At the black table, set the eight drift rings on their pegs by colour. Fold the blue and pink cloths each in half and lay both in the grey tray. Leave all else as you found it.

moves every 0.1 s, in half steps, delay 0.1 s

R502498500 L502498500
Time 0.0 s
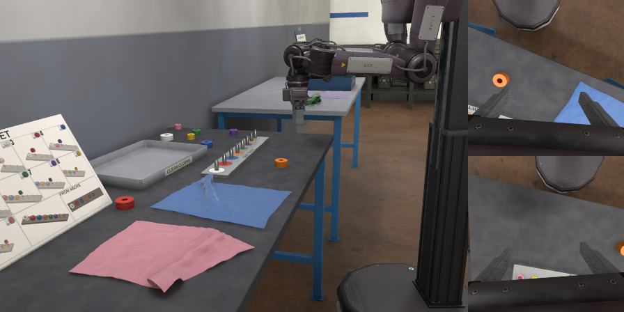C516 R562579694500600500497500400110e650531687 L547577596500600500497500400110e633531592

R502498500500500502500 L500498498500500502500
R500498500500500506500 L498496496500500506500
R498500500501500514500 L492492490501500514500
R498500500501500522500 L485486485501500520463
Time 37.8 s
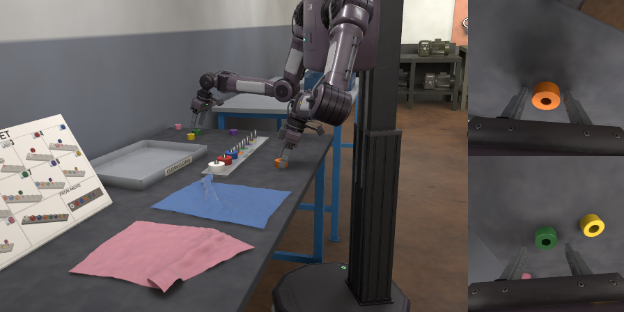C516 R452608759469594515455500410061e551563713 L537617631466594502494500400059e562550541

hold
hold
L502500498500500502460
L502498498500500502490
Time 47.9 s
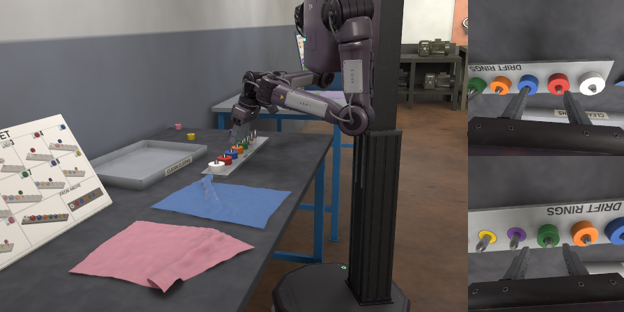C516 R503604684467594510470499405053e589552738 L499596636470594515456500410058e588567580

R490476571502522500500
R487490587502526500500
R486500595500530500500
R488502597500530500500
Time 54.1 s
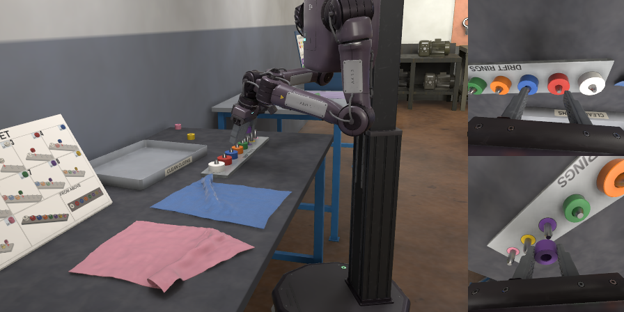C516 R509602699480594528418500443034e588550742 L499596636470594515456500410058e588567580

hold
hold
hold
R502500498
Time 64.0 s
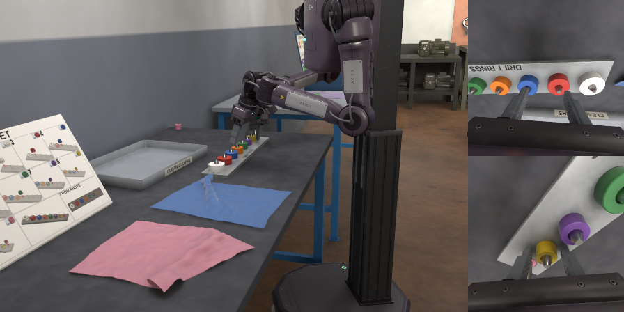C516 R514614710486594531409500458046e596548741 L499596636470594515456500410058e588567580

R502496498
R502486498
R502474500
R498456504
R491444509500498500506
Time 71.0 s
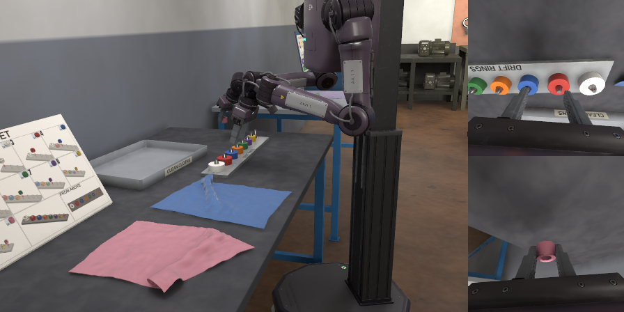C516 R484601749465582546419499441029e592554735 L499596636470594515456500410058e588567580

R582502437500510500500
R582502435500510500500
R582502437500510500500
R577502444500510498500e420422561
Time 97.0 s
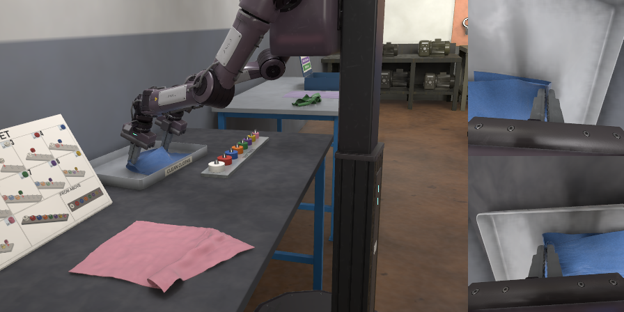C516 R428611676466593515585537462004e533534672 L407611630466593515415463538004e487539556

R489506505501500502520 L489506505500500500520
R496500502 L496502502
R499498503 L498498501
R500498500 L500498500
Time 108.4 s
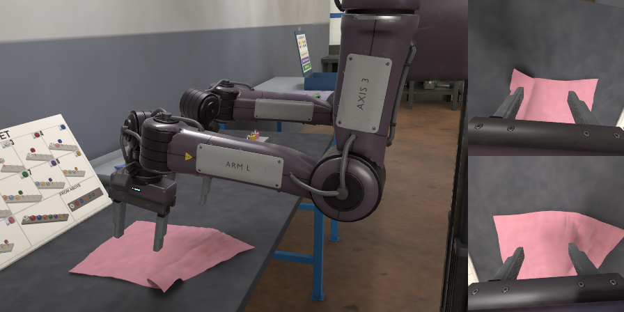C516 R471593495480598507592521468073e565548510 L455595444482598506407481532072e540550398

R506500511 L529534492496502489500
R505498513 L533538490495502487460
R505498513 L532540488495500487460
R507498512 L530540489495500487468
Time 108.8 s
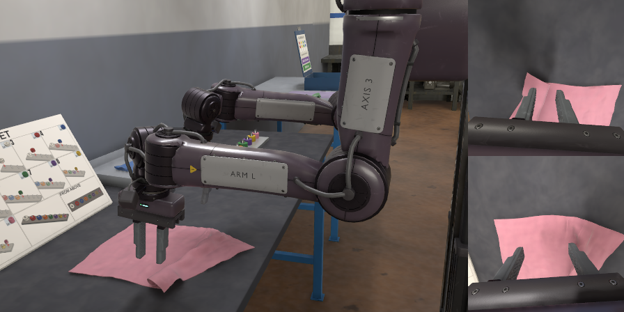C516 R472593498480598507592521468073e566548510 L460602442490599504406490533032e542551399

R507498512 L524538491496500489500
R505498513 L519536495497500492500
R504500511 L513532495498500494500
R505500509 L508530497
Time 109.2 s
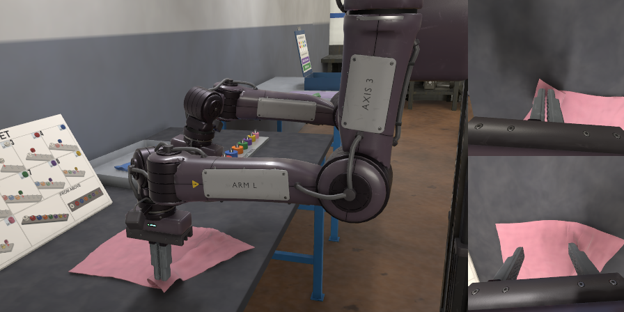C516 R472593501480598507592521468073e567548510 L466612440499600500406499533000e542551398

L502526499
R503498503 L504520499
L510514498
L518508498
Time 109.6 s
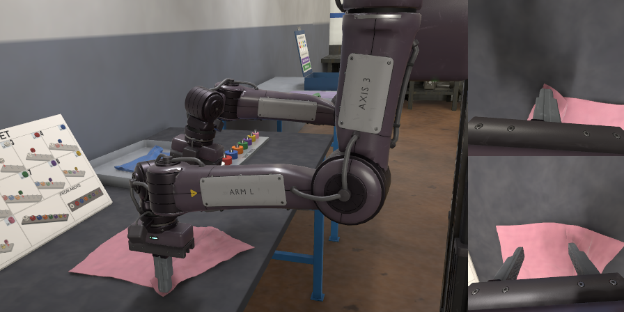C516 R473593502480598507592521468073e568549510 L466617440500600500406500533000e541550396

L527504499
L537504497
L542502498
L545502496
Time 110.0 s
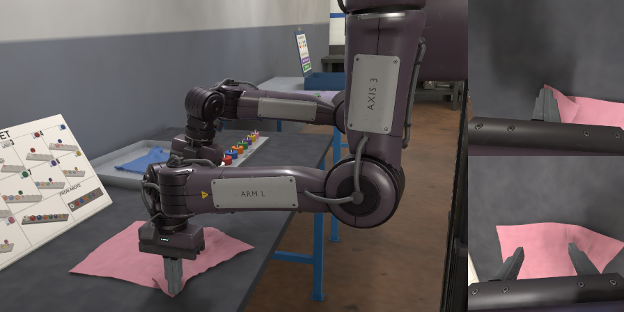C516 R473593502480598507592521468073e568549510 L472618440499600500406499533000e545551393

L545502496
L544502497
L544502497
L544502497
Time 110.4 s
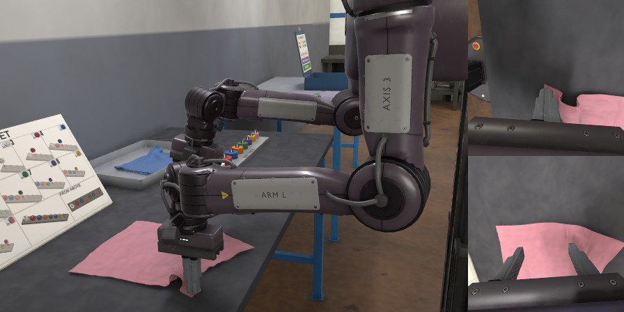C516 R473593502480598507592521468073e568549510 L480618439499600500406499533000e551551390

L544502497
L544502497
L544502497
L541502496
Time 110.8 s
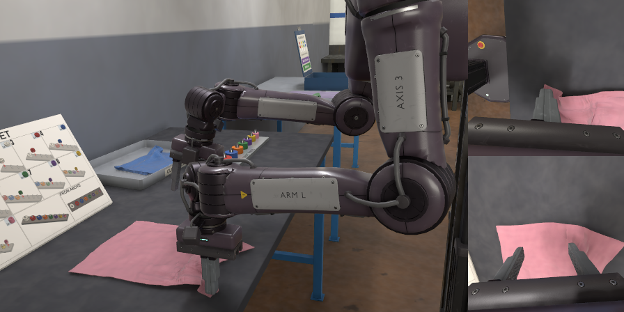C516 R473593502480598507592521468073e568549510 L488618439499600500406499533000e557550386

L535496496
L526490497
L509476501
L490462508501500502540
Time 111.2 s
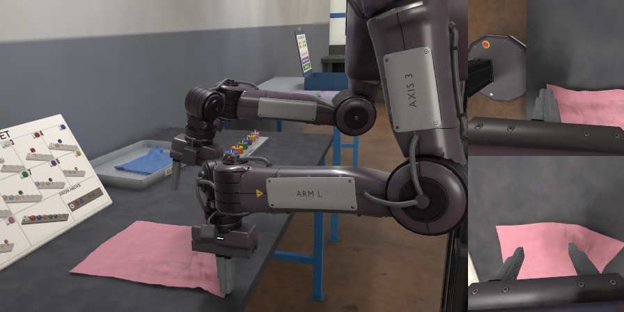C516 R473593502480598507592521468073e568549510 L495616438500600500406500533000e562548382

L467456516502500506540
L444452522503500509540
L425454527504500511540
L414458533504500511540
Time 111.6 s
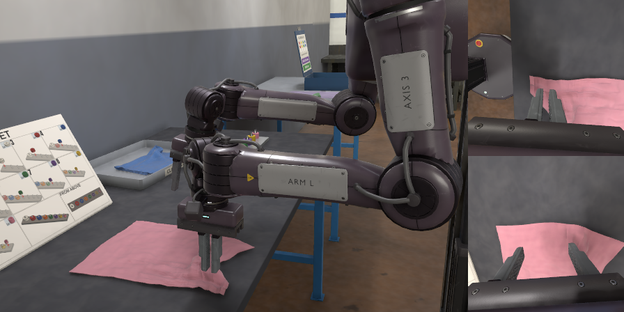C516 R473593502480598507592521468073e568549510 L485606442495600502406494533016e560550389

L410458533503500514540
L412458532505500513534
L421462528505500513500
L433468526504500511500
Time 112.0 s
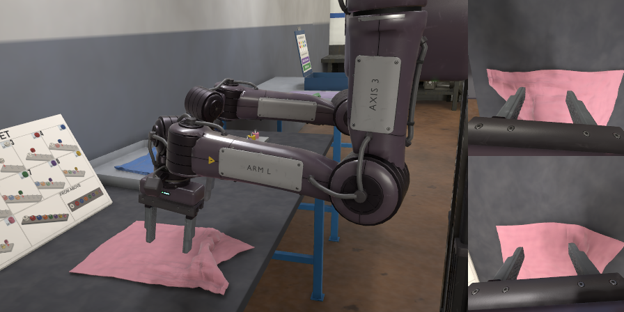C516 R473593502480598507592521468073e568549510 L465597449486599505407485533072e547551396

L453476517503498508500
L474484509502498506500
L489492504
hold
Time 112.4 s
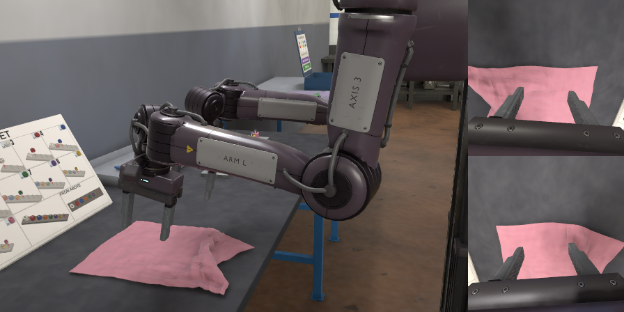C516 R473593502480598507592521468073e568549510 L456593453480598507408479532072e538550399

hold
R502506499499500498500 L504506501499500498500
R502514499498500494500 L504516501499500496500
R502528499497500492500 L503528501497502492500
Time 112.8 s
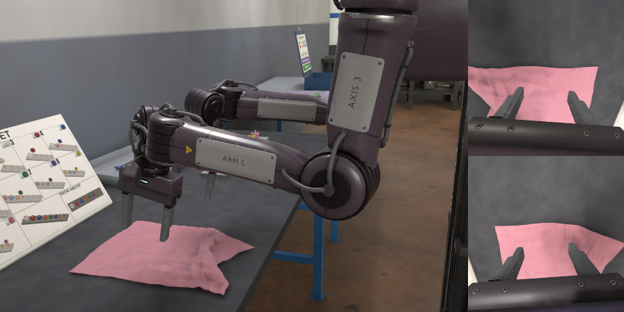C516 R473594502481598506593520468073e568549510 L456594453481598506407480532072e538550399

R504542499496500489500 L503540501496502489500
R504552501495502485500 L505552502495500485500
R504556501495502485500 L505558502495500485500
R504554499495500487500 L505554502495500487500
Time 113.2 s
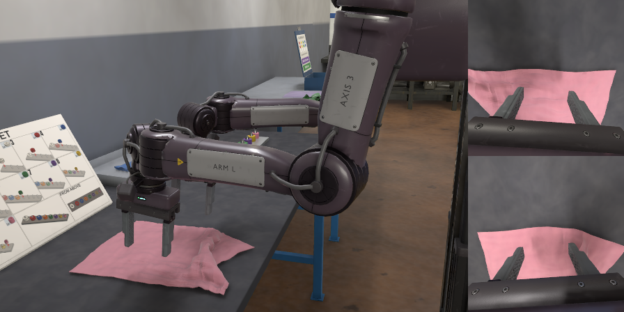C516 R473603502490599504594511467073e564548510 L456603453489599504406489533072e534549401

R504544499496500489500 L504544501495500487500
R504530499497500491500 L504530501497500491500
R504516499498500494500 L503516501499500496500
R504506499 L502506499
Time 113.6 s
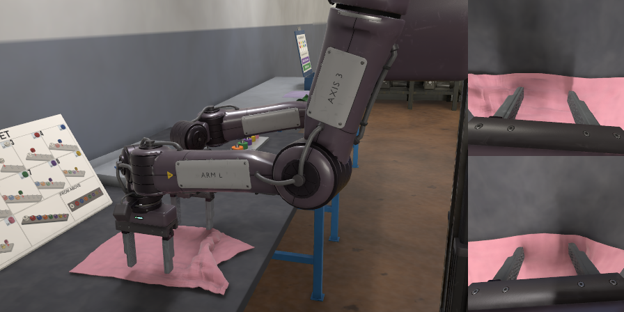C516 R474614502500600500594500467073e559546511 L457614454499600500406499533072e529548403

L504500499500500500500
L504498499
hold
hold
R501500502 L500502500
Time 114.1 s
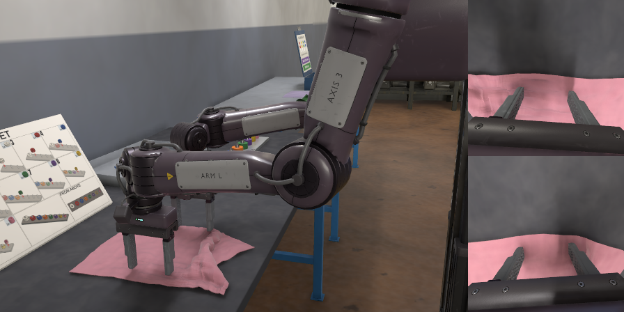C516 R474614502500600500594500467073e559546511 L457614454500600500406500533072e529548403

R503504501 L502504499
R503510501 L501510497
R503514501 L501514497
R503516501 L501516497
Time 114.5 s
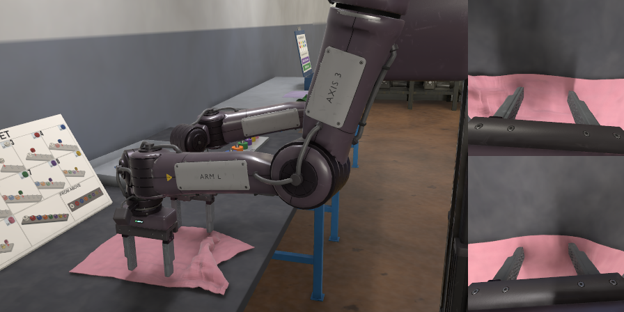C516 R474615502500600500594500466073e558545511 L457615454500600500406500533072e528548403

R503516501 L501516497
R503510501 L502512499
R503512501500500500490 L502512499500500500490
R502514499 L502514499
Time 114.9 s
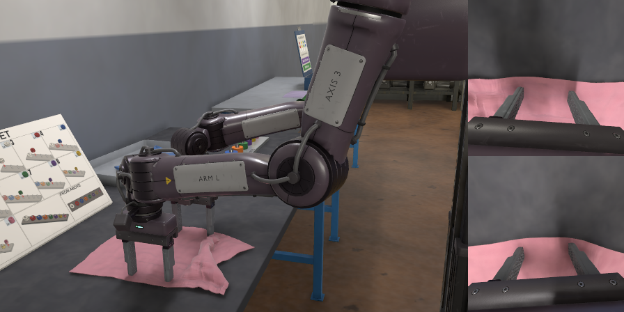C516 R474618502500600500594500466073e558545513 L457618454500600500406500533072e527547403

R502514499500500500490 L503514501500500500490
R501514497 L503514503
R501514496 L503514503502500499490
R501514496500500500490 L504514505502500499490
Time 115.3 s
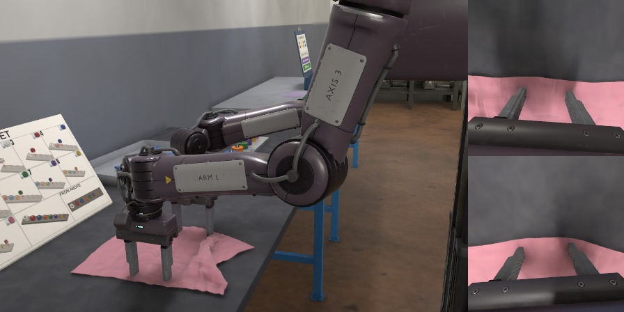C516 R474618502500600500594500466065e557545512 L457618454500600499406500533064e526547403

R501514496498500501490 L506514504502500499490
R503514497498500501490 L505514502502500499490
R504514499498500501490 L504514501500500500490
R504514499500500500490 L504514501500500500490
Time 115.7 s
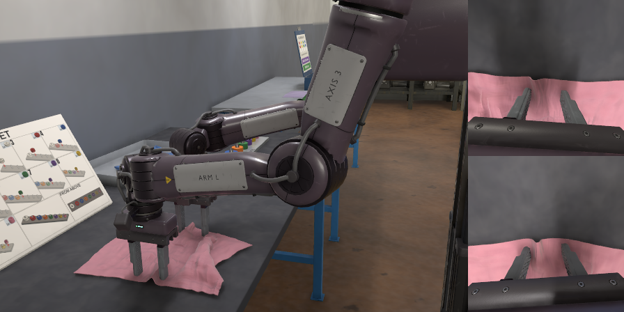C516 R473618502500600500594500466049e557545512 L457618454500600500406500533047e526547403

R503514497500500500490 L504514501502500499490
R504512499500500500490 L503512501502500499490
R504510501498500501490 L502510499500500500490
R504510499498500501490 L504510499500500500490
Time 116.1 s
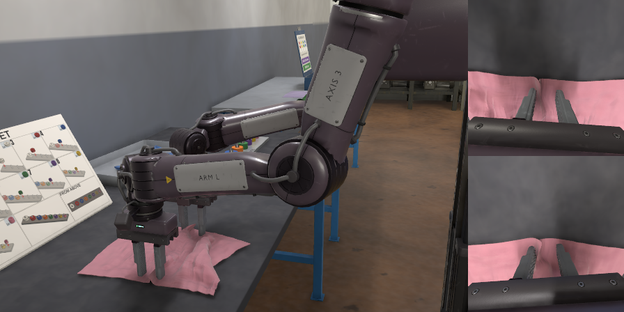C516 R474618501500600501594500466032e557545512 L457618454500600500406500533031e526547403

R504508499500500500490 L504508501502500499490
R504508499500500500490 L504508499502500499490
R504506501500500500490 L501506497500500500492
R503506503500500500492 L501506497500500500493
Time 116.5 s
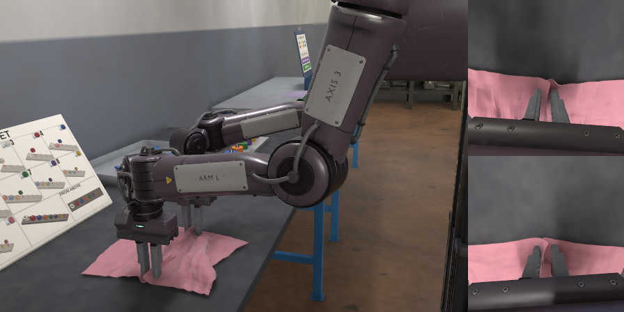C516 R473618501500600500594500466016e557545512 L457618454500600500406500533015e527547403

R505506502500500500493 L502506499500500500495
R506506500
hold
R506502500 L502502499
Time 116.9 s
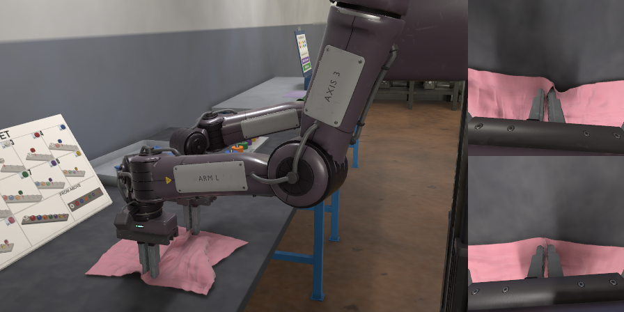C516 R473618501499600500594501466006e557545512 L457618454500600500406500533003e527547403

R506496500 L504496499
R504486501 L504486499
R503478501500500500495 L501478497
R504478501 L504478499
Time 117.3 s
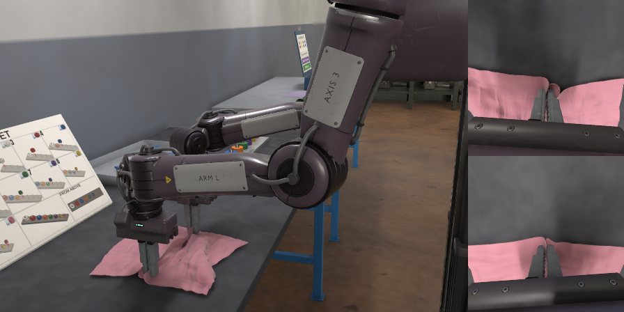C516 R474617501500600500594500466004e558545512 L457617454500600500406500533003e528548403

R504482499 L504482499
hold
L500496500
hold
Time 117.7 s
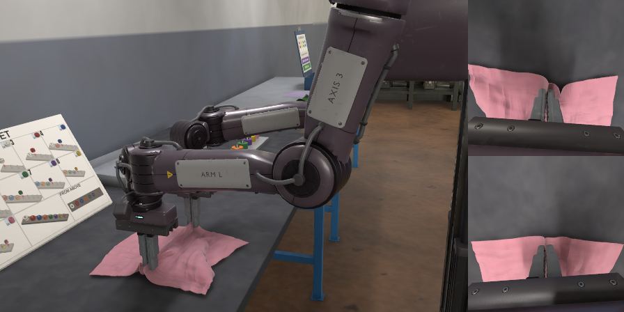C516 R474613502500600500594500466003e559546510 L457613454500600500406500533003e529548404

hold
hold
hold
R502490499501500504500 L504490499501500504500
R502478499503500508500 L502480499503500508500
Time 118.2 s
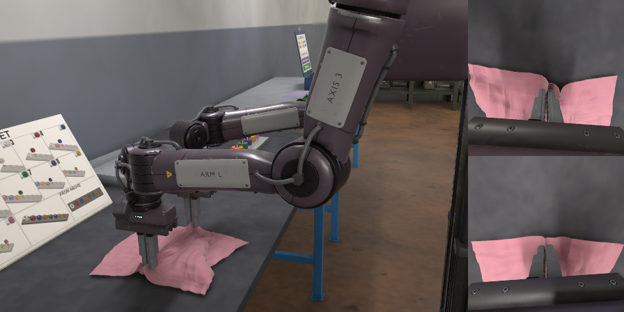C516 R474613502500600500594500466003e559546510 L457613454500600500406500533003e529548404

R504462501505500513500 L502462499505500513500
R503446501506500517500 L502446499507500519500
R497432503508500523500 L496432499508500523500
R489422506509500524500 L488422502509500524500
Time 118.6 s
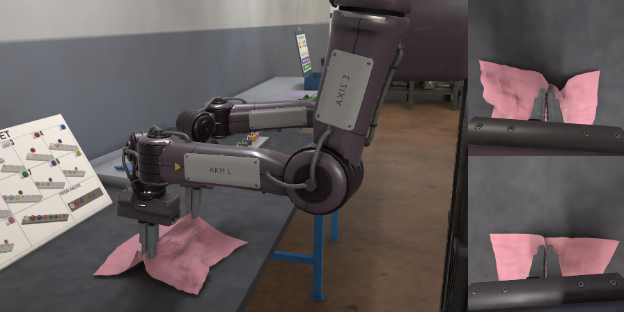C516 R474605502490599503594510467003e564548510 L457605454490599503406489533003e534549400

R479418507509500524500 L479418507509502524500
R471416513509500524500 L471418508509502524500
R467416514509500524500 L467416510509500524500
R469416513509500524500 L467416510509498524500
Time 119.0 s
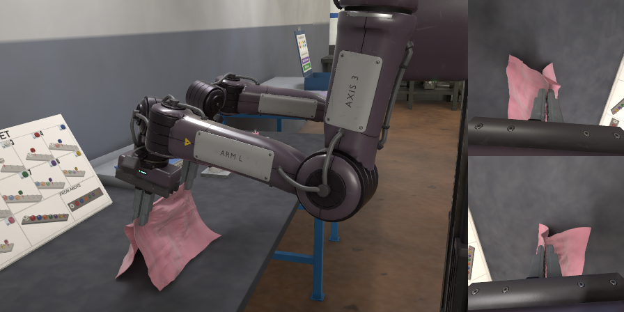C516 R470589503474596509591528468003e568548514 L453589455474596510410472532003e536550396

R472422512508500523500 L469422509508500523500
R478434510507500519500 L476434509505500519500
R483454506505500513500 L483452506503500514500
R491472505505500507500 L490472502503500508500
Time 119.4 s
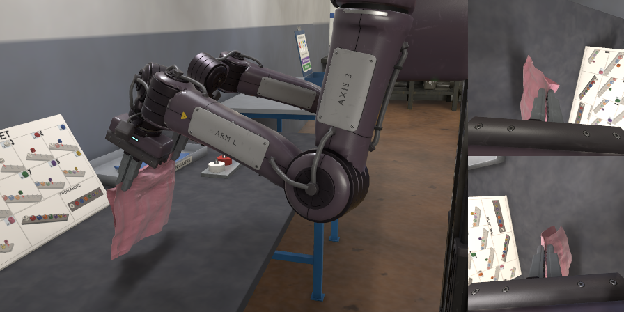C516 R462570506456589515583546470003e566547519 L445570458456588516417453530003e531549393

R497486503 L496486499
R501496502501500502500
hold
hold
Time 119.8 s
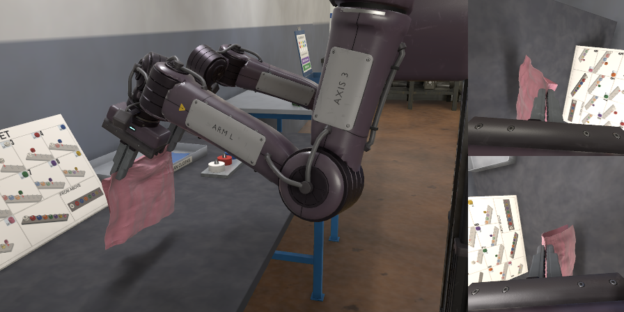C516 R461566506453587516582550471003e565546520 L444566458453587517418450529003e530549393

hold
hold
hold
B501498500
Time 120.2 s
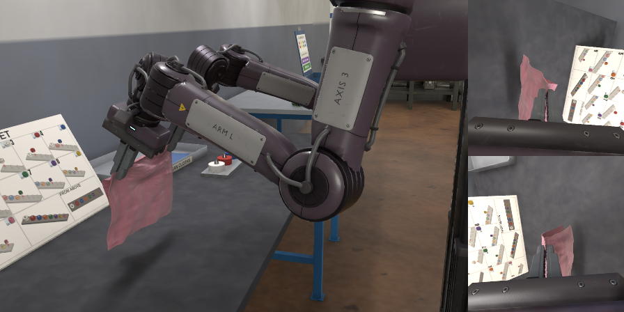C516 R461566507453587516582550471003e565546520 L444566459453587517418450529003e530549393

B505493499
B510486498
B514479497
B518472497
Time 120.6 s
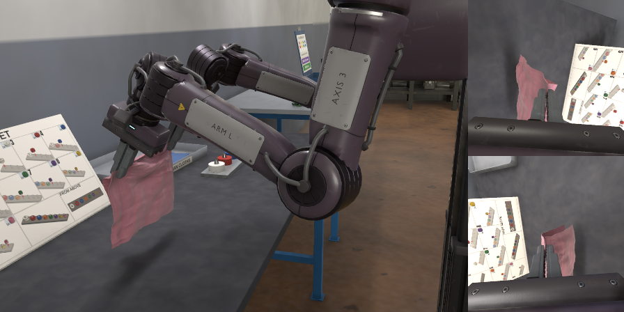C516 R460566509453587517582550471003e564546524 L443566461453587517418450529003e529549397

B522466496
B526461495
B529456494
B531452494
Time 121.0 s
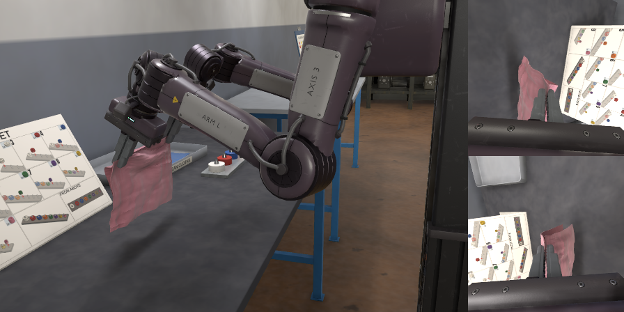C516 R457566526453587517581550470003e561546541 L439566478454587518419450530003e524548415

B534449493
B536446493
B537444493
B537443493
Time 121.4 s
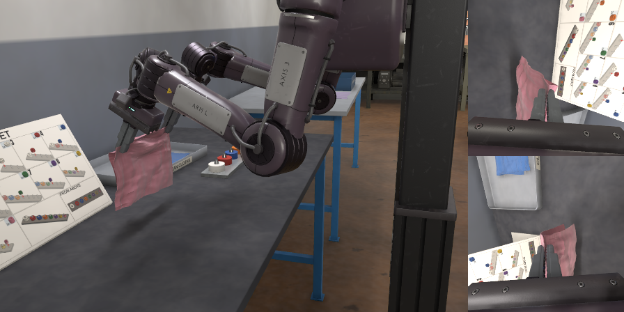C516 R452566558454587518581550468003e556546568 L433566511454587519419450532003e517549443

L504498498 B537443492
B537443492
R504498498 B536445493
B534448493
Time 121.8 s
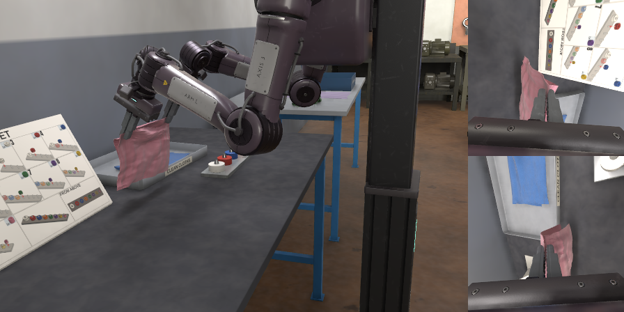C516 R447566591454587519580550466003e552546599 L427566544454587520420450534003e510549474

B532451494
B529455494
B526460495
B523465495
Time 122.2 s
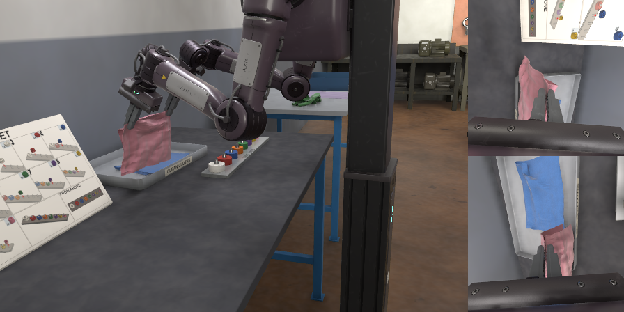C516 R443567620454587520579550465003e548546625 L423566573455587520421450536003e504549501

B520471496
B515477497
B511484498
B506490499
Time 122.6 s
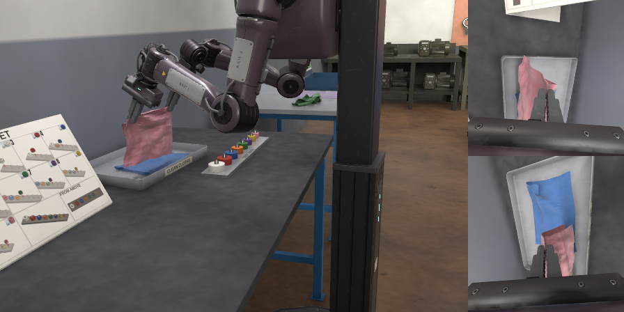C516 R442567636455587520579550464003e547546641 L421566590455587521421450537003e501549518

hold
hold
hold
hold
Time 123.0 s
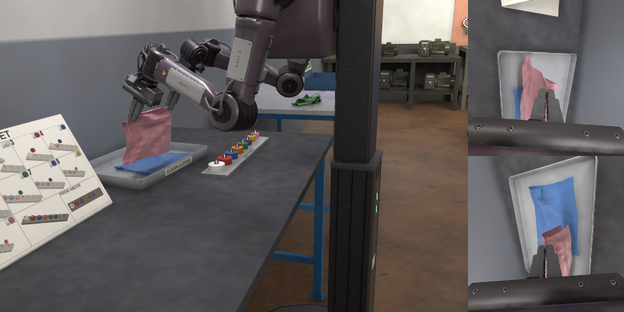C516 R442566640455587521579550464003e547546644 L420566594455587521421450537003e500549521

hold
hold
hold
hold
